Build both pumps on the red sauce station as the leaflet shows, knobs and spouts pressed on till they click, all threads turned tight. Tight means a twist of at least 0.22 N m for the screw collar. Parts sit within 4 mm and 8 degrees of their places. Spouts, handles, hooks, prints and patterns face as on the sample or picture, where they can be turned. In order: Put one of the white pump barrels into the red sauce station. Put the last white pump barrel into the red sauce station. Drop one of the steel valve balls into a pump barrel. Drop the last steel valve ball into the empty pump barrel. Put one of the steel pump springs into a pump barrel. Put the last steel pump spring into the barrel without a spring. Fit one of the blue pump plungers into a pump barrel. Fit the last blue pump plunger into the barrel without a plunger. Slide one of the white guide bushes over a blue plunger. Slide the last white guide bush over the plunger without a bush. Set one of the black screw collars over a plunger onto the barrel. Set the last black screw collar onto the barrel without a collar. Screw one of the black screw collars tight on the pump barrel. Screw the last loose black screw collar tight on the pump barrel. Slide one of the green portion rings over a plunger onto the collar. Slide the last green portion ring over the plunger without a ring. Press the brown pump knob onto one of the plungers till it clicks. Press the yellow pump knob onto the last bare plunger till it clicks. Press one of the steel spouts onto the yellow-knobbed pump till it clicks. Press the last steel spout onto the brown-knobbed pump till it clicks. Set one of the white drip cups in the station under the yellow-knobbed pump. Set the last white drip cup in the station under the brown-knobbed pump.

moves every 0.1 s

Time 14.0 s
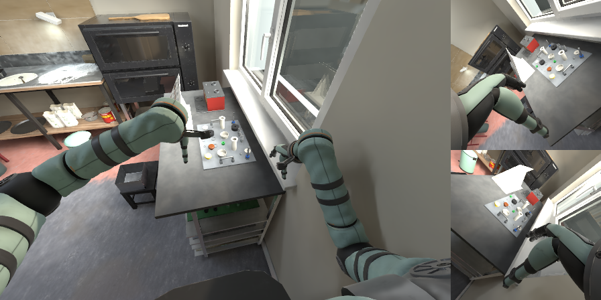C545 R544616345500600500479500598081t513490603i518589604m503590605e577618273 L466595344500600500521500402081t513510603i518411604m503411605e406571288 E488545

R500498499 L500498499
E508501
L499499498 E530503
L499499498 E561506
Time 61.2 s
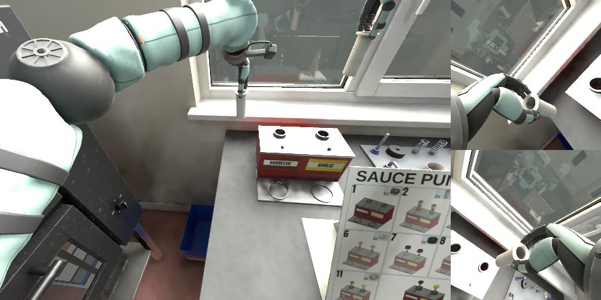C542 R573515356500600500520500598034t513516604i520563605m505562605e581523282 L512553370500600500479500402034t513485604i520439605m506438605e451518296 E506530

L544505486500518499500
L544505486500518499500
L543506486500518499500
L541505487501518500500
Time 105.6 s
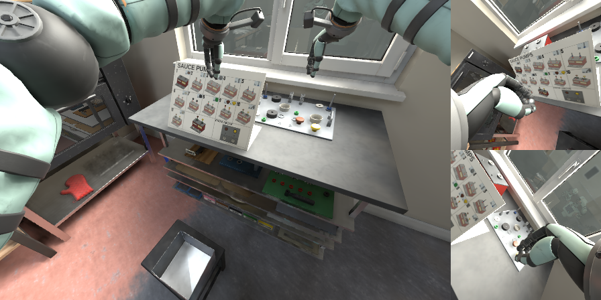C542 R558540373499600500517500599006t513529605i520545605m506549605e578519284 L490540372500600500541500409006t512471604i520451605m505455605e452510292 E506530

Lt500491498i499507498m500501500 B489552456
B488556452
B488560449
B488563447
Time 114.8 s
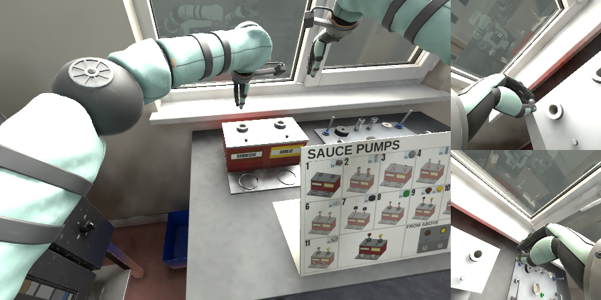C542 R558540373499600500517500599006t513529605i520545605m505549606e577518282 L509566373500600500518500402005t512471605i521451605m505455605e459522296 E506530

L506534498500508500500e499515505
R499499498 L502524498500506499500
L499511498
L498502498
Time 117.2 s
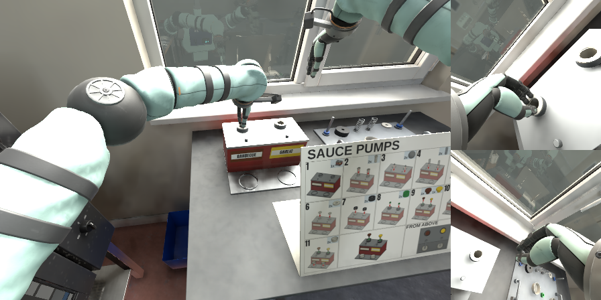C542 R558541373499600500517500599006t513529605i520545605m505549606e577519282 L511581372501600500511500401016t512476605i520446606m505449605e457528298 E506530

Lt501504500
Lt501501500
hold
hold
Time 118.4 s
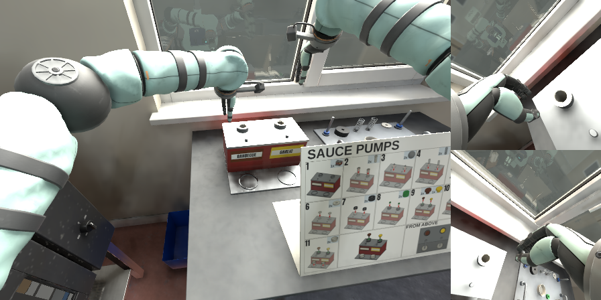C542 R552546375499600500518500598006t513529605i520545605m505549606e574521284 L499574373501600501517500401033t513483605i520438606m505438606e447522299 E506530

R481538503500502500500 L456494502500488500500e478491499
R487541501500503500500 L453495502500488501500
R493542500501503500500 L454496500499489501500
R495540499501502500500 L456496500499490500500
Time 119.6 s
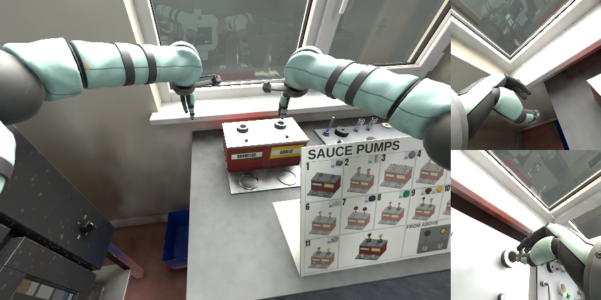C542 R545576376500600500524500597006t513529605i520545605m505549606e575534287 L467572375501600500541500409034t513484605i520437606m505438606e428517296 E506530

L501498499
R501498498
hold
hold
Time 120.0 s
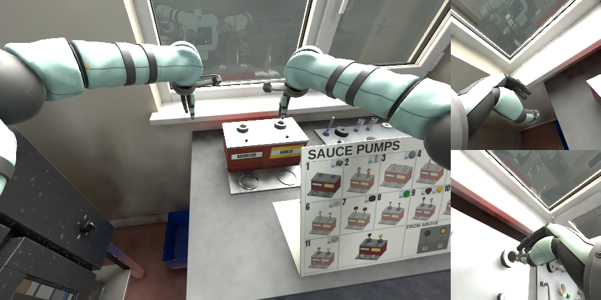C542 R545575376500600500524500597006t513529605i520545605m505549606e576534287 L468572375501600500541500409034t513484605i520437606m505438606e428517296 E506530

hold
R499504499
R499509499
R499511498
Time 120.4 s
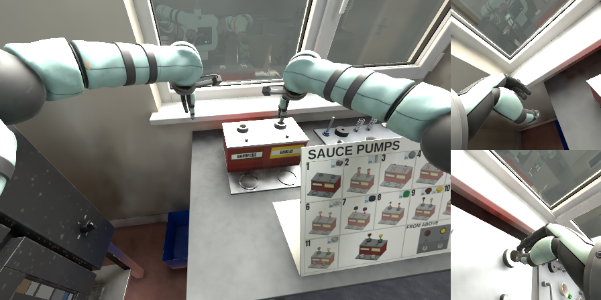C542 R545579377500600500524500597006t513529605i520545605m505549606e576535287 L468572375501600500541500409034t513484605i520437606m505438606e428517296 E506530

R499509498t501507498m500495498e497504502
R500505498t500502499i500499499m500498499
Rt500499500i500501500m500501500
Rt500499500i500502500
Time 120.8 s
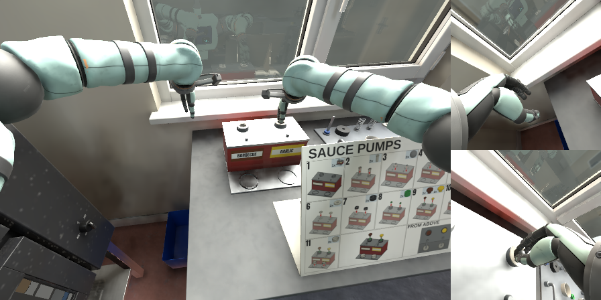C542 R545580376500600500524500597008t513528605i521546605m505551606e576535287 L468571375501600500541500409034t513484605i520437606m505438606e428517295 E506530

Rt500498500i500502500m500502500
Rt500498500i500503500m500503500
Rt500495500i500507500m500506500
Rt500494499i500510500m500507499
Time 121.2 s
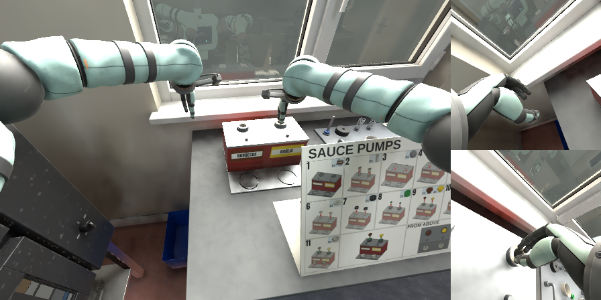C542 R545580376500600500524500597016t513525605i521551605m505555606e576535287 L468571375501600500541500409034t513484605i520437606m505438606e428517295 E506530

Ri499508500m500503499
Rt500498499
Rm501499500
hold
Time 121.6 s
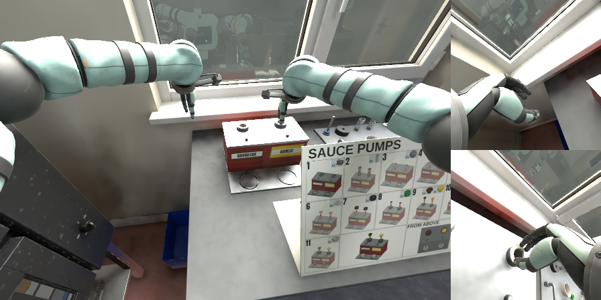C542 R545580376500600500524500597023t513522604i520557605m505557605e576535287 L468571375501600500541500409034t513484605i520437606m505438606e428517295 E506530

hold
hold
R500487498
R500475498
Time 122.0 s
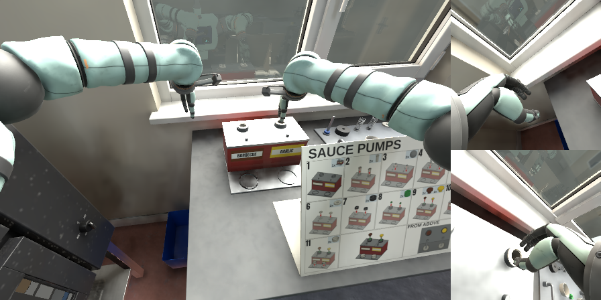C542 R545577376500600500524500597023t513522604i520557605m506556605e576534287 L468571375501600500541500409034t513484605i520437606m505438606e428517295 E506530

R501465497
R502456497t500497500i500503500m500503500
R504452497t500494500i500506500m500506500
R505452496500499500500
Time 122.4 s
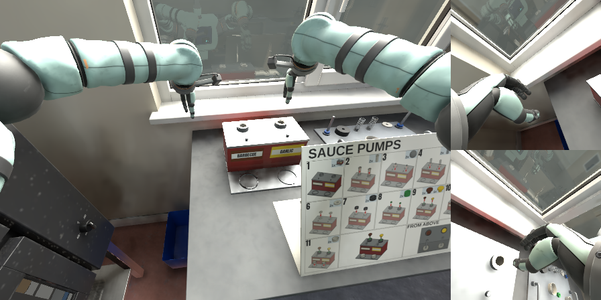C542 R546561376500600500524500597028t512520604i520559605m506559605e573527286 L468571375501600500541500409034t513484605i520437606m505438606e428517295 E506530

R507453495500496500500
R509456494500494500500
R510465494500494500500
R509476494500495500500
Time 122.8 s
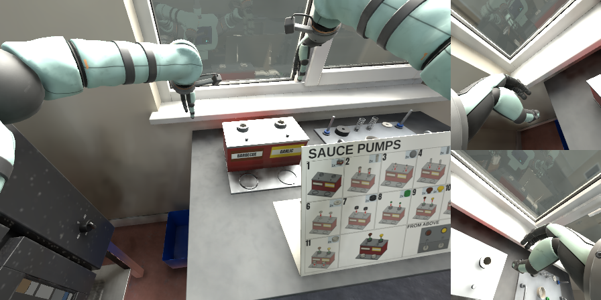C542 R549543374499600500516500599034t512516604i520563605m506562605e572520284 L468571375501600500541500409034t513484605i520437606m505438606e428517296 E506530

R505487496500497500500
hold
L500499499
hold
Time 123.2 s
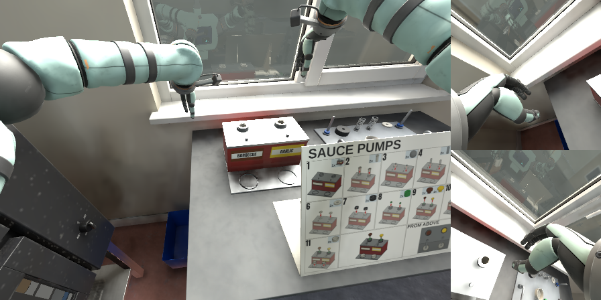C542 R551540374499600500514500599035t512516604i520563605m506562605e571519284 L468571375501600500541500409034t513484605i520437606m505438606e428517296 E506530

hold
hold
R501499497
hold
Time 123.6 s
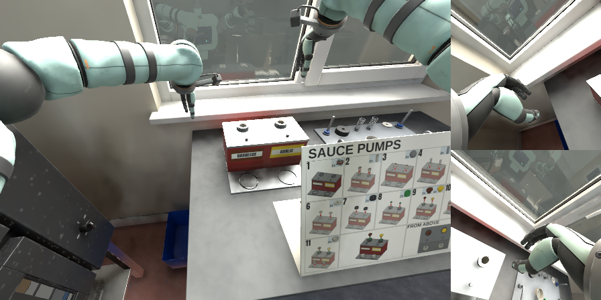C542 R551540374499600500514500599035t512516604i520563605m506562605e572519284 L468571375501600500541500409034t513484605i520437606m505438606e428517296 E506530

R500499497
hold
hold
hold
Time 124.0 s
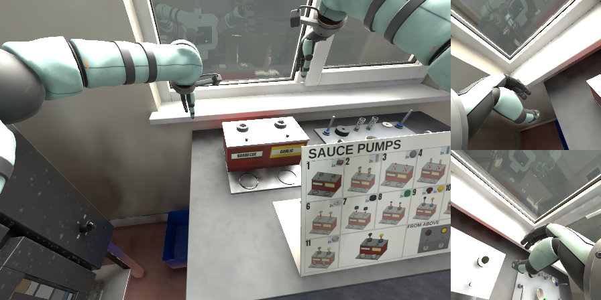C542 R551540374499600500514500599035t512516604i520563605m506562605e572519284 L468571375501600500541500409034t513484605i520437606m505438606e428517296 E506530

B495499500
B486498499
B476497498
B467496498
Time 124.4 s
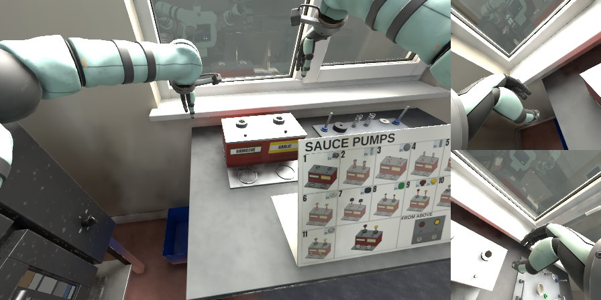C542 R551540373499600499514501599035t512516604i520563605m506562605e572518281 L468572374501600500541499409034t513484605i520437606m505438606e428516293 E506530

B458495497
B450494497
B444494496
B439493496
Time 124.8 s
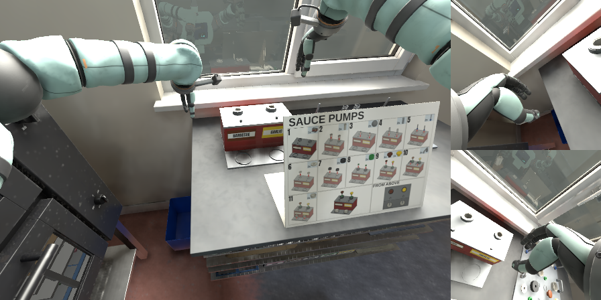C542 R551540373499600500514500599035t512516604i520563605m506562605e572519287 L468571374501600500541500409034t513484605i520437606m505438606e427517298 E506530

B436492496
B434492496
B434493495
B435493495
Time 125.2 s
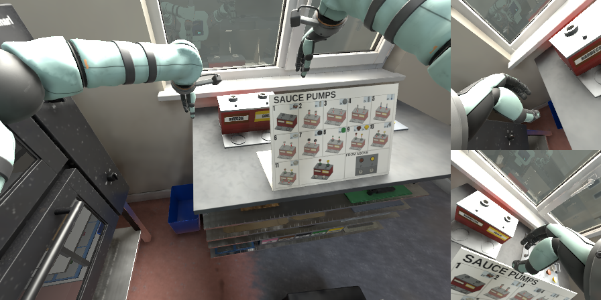C542 R551540374499600500514500599035t512516604i520563605m506562605e572519288 L468571375501600500541500409034t513484605i520437606m505438606e428517299 E506530

B437492496
B441493497
B447494497
B453494496
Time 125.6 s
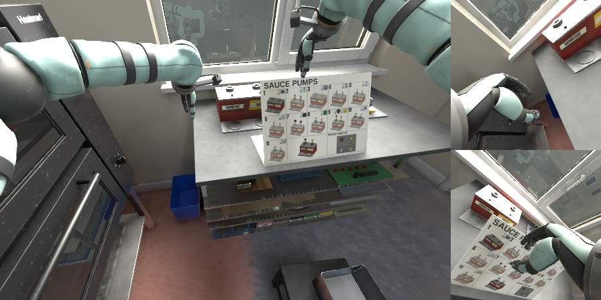C542 R551540374499600500514500599035t512516604i520563605m506562605e571520288 L468571375501600500541500409034t513484605i520437606m505438606e428518299 E506530

B461495497
B470496498
B479498499
B489499499
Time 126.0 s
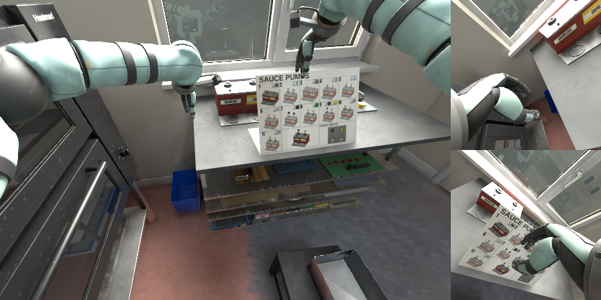C542 R551540375499600500514500599035t512516604i520563605m506562605e571520286 L468571376501600500541500409034t513484605i520437606m505438606e428518298 E506530

B497497498
B500490493
B500480485
B499469477
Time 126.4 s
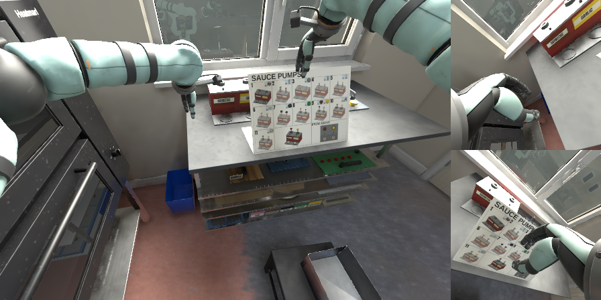C542 R551540374500600499514501599035t512516604i520563605m506562605e572519284 L469572375502600500541499409034t513484605i520437606m505438606e428517294 E506530

B498459469
B497451463
B496444458
B496439454
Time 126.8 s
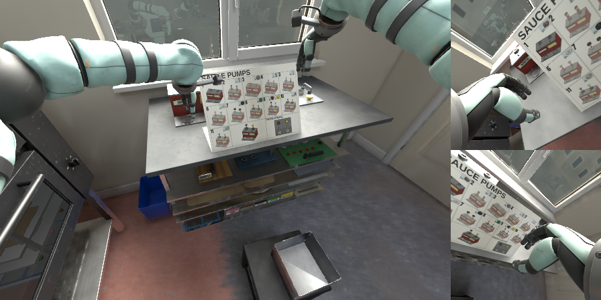C542 R551540374499600500514500599035t512516604i520563605m506562605e568519285 L468571375501600500541500409034t513484605i520437606m505438606e424517294 E506530

B496436452
B495435450
B495435450
B496437452
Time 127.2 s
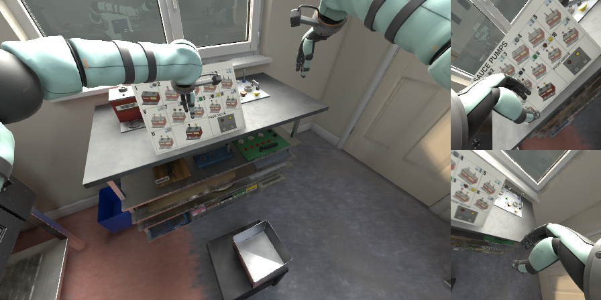C542 R550540374499600500514500599035t512516604i520563605m506562605e567519285 L468571374501600500541500409034t513484605i520437606m505438606e422517294 E506530

B496441456
B496446459
B497454465
B498463471
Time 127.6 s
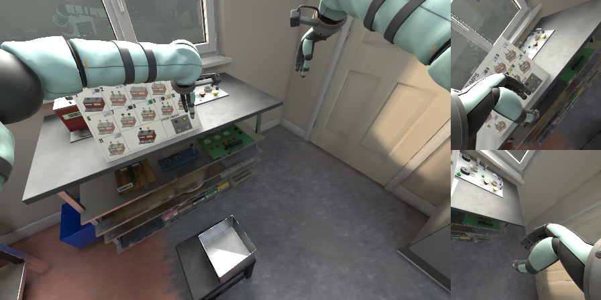C542 R550540374499600500514500599035t512516604i520563605m506562605e567519285 L467571375500600500541500409034t513484605i520437606m505438606e423517295 E506530

B499472479
B499482487
hold
hold
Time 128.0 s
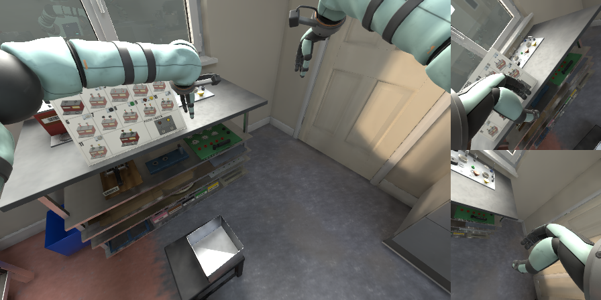C542 R550540374499600500514500599035t512516604i520563605m506562605e570519284 L467571375500600500541500409034t513484605i520437606m505438606e426517296 E506530

hold
hold
hold
R504499497
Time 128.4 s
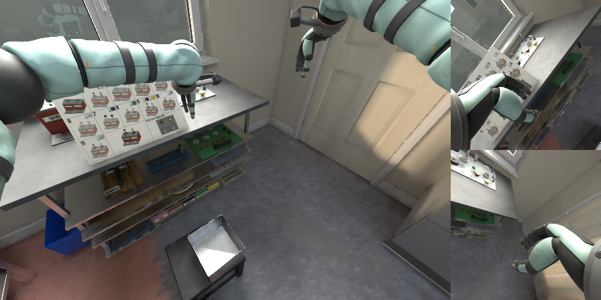C542 R551540374499600500514500599035t512516604i520563605m506562605e572519284 L468571375501600500541500409034t513484605i520437606m505438606e428517296 E506530

hold
hold
hold
hold
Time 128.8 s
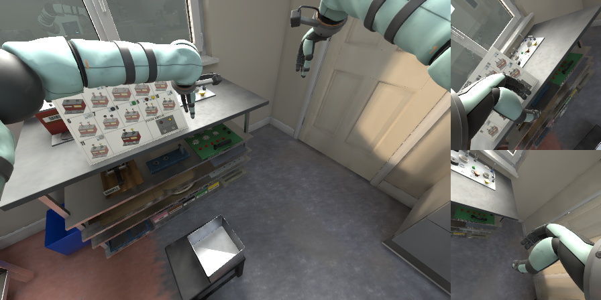C542 R551540374499600500514500599035t512516604i520563605m506562605e572519284 L468571375501600500541500409034t513484605i520437606m505438606e428517296 E506530

hold
B502497502
B505491506
B509484511
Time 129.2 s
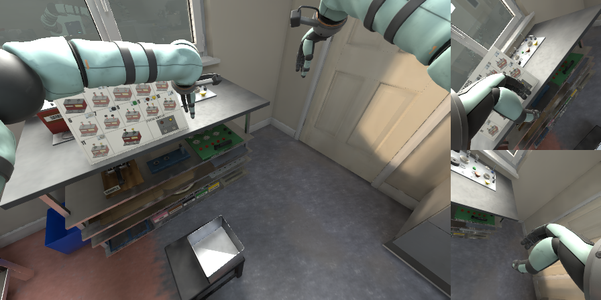C542 R551540374500600500514500599035t512516604i520563605m506562605e572519284 L468571375501600500541500409034t513484605i520437606m505438606e429517296 E506530

B513477516
B516471520
B519466523
B523461527
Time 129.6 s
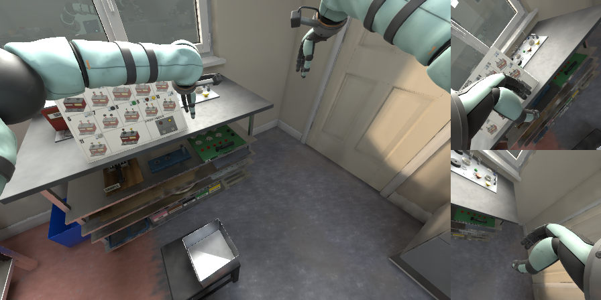C542 R551540374499600500514500599035t512516604i520563605m506562605e572519284 L468571375501600500541500409034t513484605i520437606m505438606e429517296 E506530

B526457531
B528452534
B530448536
B533446538
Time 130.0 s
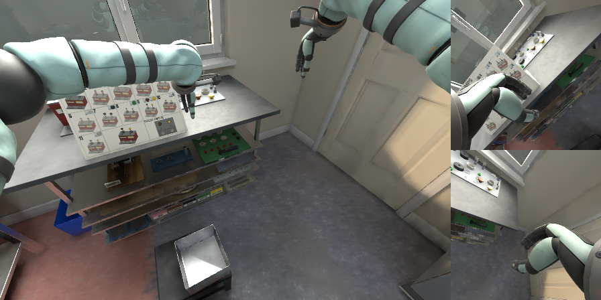C542 R551540374499600500514500599035t512516604i520563605m506562605e570519282 L468571375501600500541500409034t513484605i520437606m505438606e427517296 E506530

B535443540
B535441542
B536440542
B536440542
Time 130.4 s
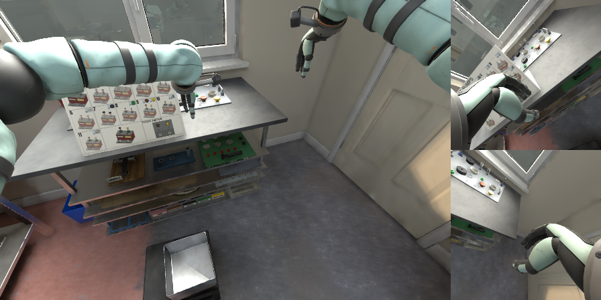C542 R551540374499600500514500599035t512516604i520563605m506562605e572519284 L468571375501600500541500409034t513484605i520437606m505438606e428517296 E506530

B536440542
B536441542
B535443541
B533445539
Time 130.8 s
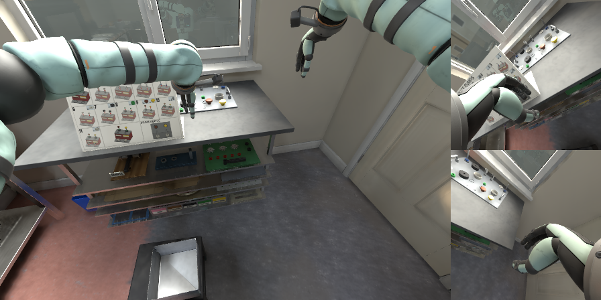C542 R551540374499600500514500599035t512516604i520563605m506562605e569519281 L468571375501600500541500409034t513484605i520437606m505438606e426517295 E506530

B531447537
B529451534
B526456531
B523461528
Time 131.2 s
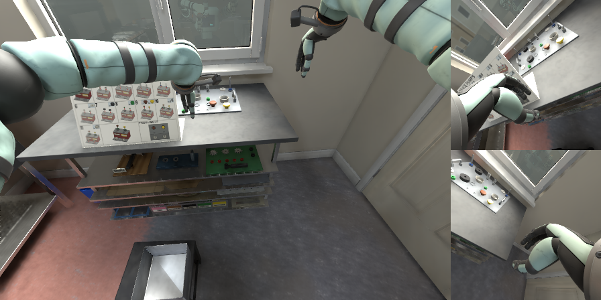C542 R551540374499600500514500599035t512516604i520563605m506562605e570519282 L467571375501600500541500409034t513484605i520437606m505438606e426517295 E506530

B520465524
B517470521
B514476517
B510483512
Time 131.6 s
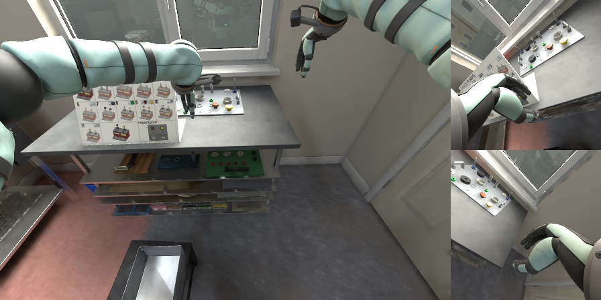C542 R550540374499600500514500599035t512516604i520563605m506562605e571519283 L467571375501600500541500409034t513484605i520437606m505438606e426517295 E506530

B506489507
B503495503
B503498501
B508498501
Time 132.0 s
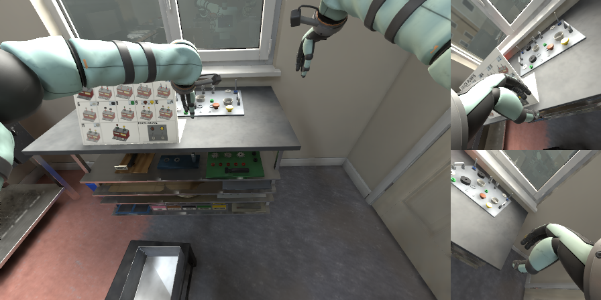C542 R551540374499600500514500599035t512516604i520563605m506562605e572519284 L468571375501600500541500409034t513484605i520437606m505438606e428517296 E506530

B514495502
B520493503
B526490504
B532488504
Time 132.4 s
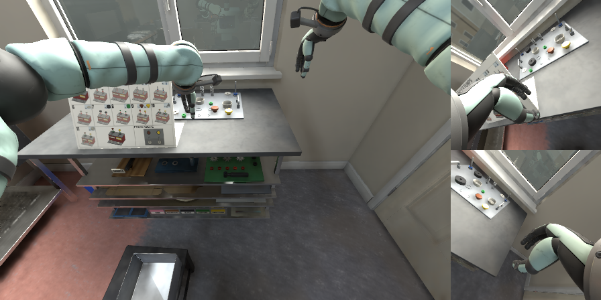C542 R551540374499600500514500599035t512516604i520563605m506562605e571520283 L468572375501600500541500409034t513484605i520437606m505438606e428518295 E506530

B537487505
B541485506
B545483507
B549482507
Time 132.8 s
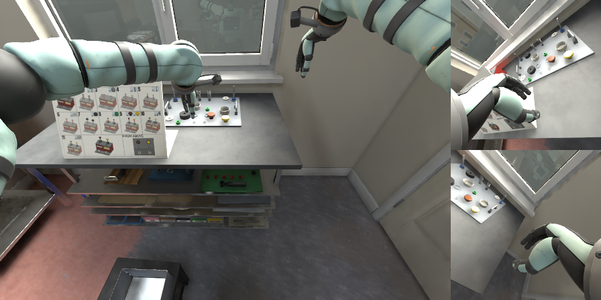C542 R551540374499600500514500599035t512516604i520563605m506562605e571519282 L468571375501600500541500409034t513484605i520437606m505438606e428517294 E506530

B553481507
B556480507
B558479508
B559478509
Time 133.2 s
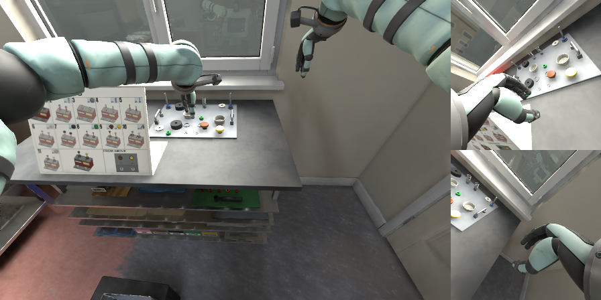C542 R551540374499600500514500599035t512516604i520563605m506562605e570519280 L468571375501600500541500409034t513484605i520437606m505438606e427517293 E506530

B560478509
B561478508
B560478508
B559478508
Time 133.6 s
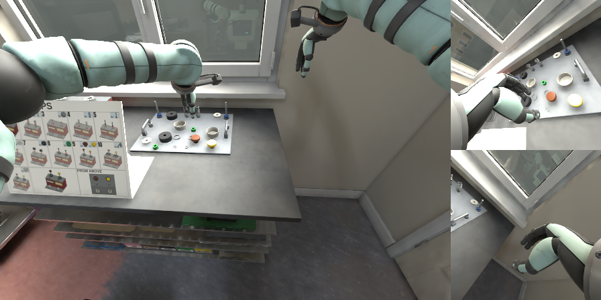C542 R551540374499600500514500599035t512516604i520563605m506562605e570519280 L468571375501600500541500409034t513484605i520437606m505438606e427517292 E506530

B558479508
B556480508
B553481507
B549482507
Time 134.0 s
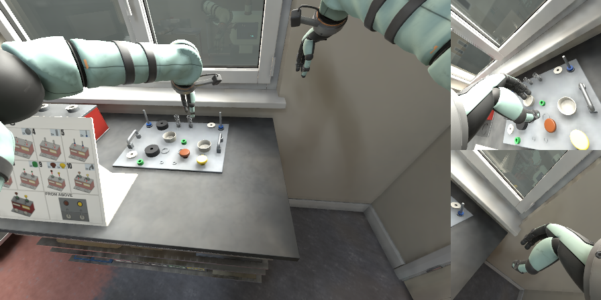C542 R551540374499600500514501599035t512516604i520563605m506562605e571519280 L468571374501600500541500409034t513484605i520437606m505438606e427517292 E506530

B545483506
B541485506
B537487505
B531489504
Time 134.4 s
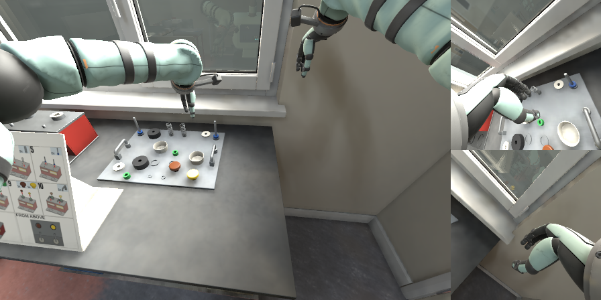C542 R551540373499600500514500599035t512516604i520563605m506562605e572519283 L468571374501600500541500409034t513484605i520437606m505438606e427517295 E506530

B526490504
B520492503
B514495502
B507498501
